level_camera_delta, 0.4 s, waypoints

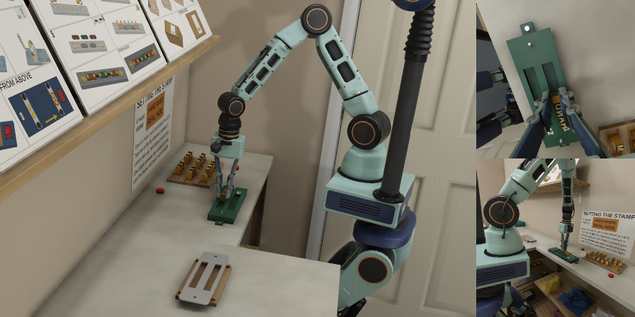R 33 791 1844, 1 100 0, -98 1 19, 15. Base. Camera 1665, 3 35 94, 100 -10 0

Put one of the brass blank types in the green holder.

R499506501500500500496 B500500500
